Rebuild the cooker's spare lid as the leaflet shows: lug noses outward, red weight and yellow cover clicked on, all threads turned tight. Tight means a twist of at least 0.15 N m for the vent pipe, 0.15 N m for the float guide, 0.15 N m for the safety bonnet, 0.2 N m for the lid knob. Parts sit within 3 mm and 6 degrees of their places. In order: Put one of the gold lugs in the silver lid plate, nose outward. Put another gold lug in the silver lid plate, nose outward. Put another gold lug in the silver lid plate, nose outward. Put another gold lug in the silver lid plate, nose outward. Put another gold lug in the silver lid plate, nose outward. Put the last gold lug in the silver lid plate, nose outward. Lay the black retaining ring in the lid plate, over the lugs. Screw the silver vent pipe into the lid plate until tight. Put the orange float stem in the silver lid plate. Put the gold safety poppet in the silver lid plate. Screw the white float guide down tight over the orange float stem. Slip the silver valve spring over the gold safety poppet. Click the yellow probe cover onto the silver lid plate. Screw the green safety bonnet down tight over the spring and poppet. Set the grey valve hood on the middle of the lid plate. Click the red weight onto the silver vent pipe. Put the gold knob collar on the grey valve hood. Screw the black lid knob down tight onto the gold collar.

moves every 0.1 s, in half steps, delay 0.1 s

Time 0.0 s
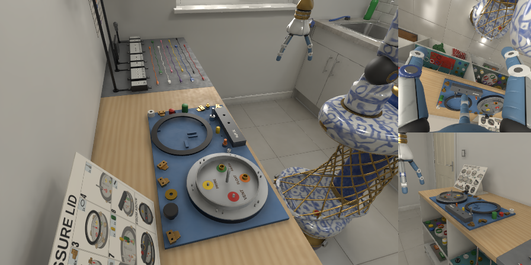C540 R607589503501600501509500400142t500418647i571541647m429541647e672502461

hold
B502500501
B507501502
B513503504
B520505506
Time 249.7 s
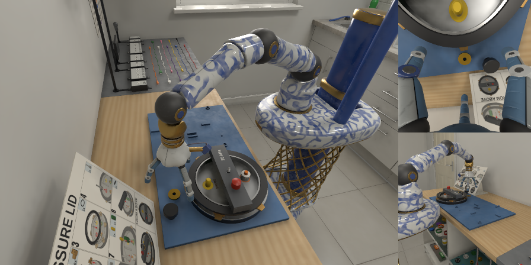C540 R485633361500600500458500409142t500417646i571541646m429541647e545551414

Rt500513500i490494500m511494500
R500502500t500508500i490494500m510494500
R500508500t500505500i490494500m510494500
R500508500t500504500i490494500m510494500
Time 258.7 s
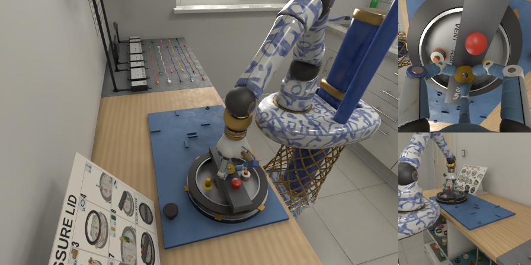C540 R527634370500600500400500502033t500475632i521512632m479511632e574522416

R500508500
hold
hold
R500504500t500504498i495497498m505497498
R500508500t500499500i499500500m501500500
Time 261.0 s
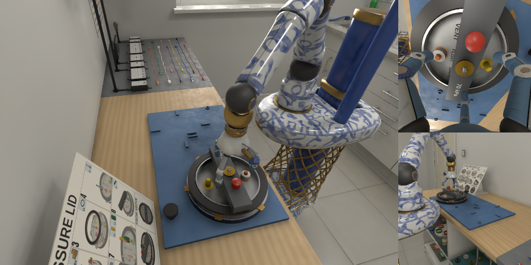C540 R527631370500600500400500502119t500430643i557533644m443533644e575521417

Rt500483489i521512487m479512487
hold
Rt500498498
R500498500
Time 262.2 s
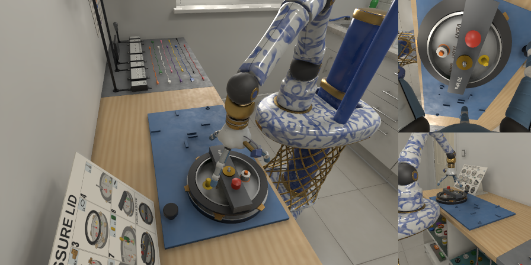C540 R527625370500600500400500502142t500391627i594555629m406554630e576518419

hold
hold
B500502500
B500510500
B500521500
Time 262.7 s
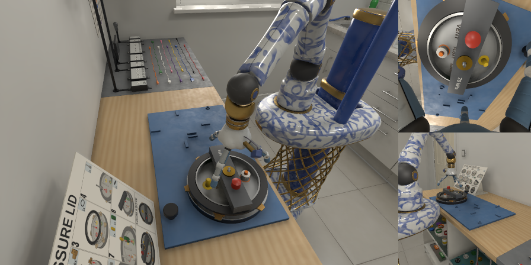C540 R527625370500600500400500502142t500391627i594555629m406554630e576519419

B500530500
B500536500
B501539500
B501539500
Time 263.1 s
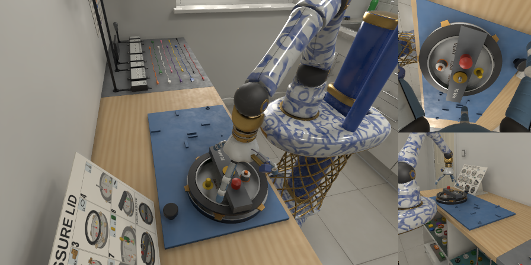C540 R530625357500600500400500502142t500391627i594555629m406554630e579519407

B500535500
B500527500
B500517500
hold
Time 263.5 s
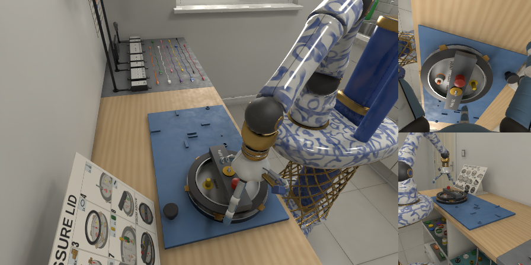C540 R533625344500600500400500502142t500391627i594555629m406554630e583519393

hold
hold
hold
hold
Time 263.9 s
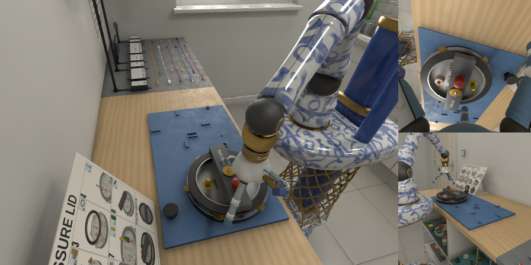C540 R534625343500600500400500502142t500391627i594555629m406554630e583519391

hold
R498498502500498500500t500504504i496498503m504498503
R494496501500494500500t500510509i491495507m509495507
R488494500500488500500t500512510i489493508m511493508
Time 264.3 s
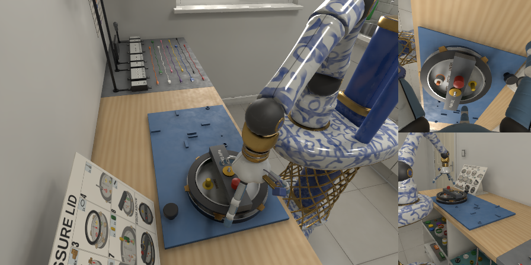C540 R533624343500600500400500501142t500393629i593554631m408553631e583519391

R482492499500484500500t500512509i490494508m510494508
R474492499500478500500t500513509i492495506m508495506
R467492500500472500500t500512507i490494507m510495507
R461494501500466500500t500511506i488493507m512494507
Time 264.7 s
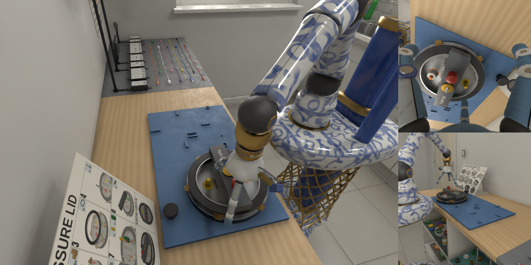C540 R529623343500600500401500487142t500409642i581547640m419546640e581520392

R457496502498460502500t500509504i489494506m511494506
R451498501498456502500t500506502i491495503m509494503
R449498501500456500500t500505501i492496501m508495501
R447502500500454500500t500504500i490494500m510494500
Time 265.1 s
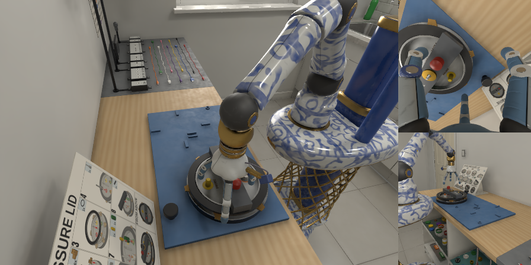C540 R519622343500600500409500458142t500420647i568539646m432539647e574523392

R449506501500454502500t500505500i489494500m510494500
R449510501500454502500t500508500i489494500m510494500
R449514501500454502500t500510500i489494500m511494500
R449520501500454500500t500509500i489494500m511494500
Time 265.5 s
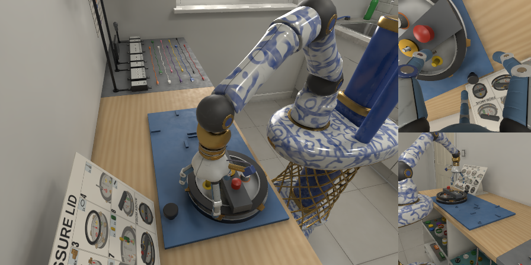C540 R508624343500600500430500429117t500428647i555532646m444532647e566529392

R449522501500454502500t500508500i489493500m511494500
R447524498498454502500t500508500i489493500m511494500
R449526499498454502500t500509500i489494500m511494500
R451528501500456502500t500509500i489494500m510494500
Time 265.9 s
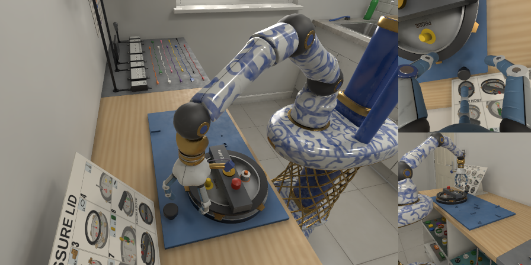C540 R497629343500600500458500409089t500440647i542524646m458525647e557538392

R453528501500460502500t500510500i490494500m510494500
R459526501500464502500t500510500i491495500m509494500
R465524500500470500500t500510500i496497500m504497500
R472522499500476500500t500512500i497498500m504498500
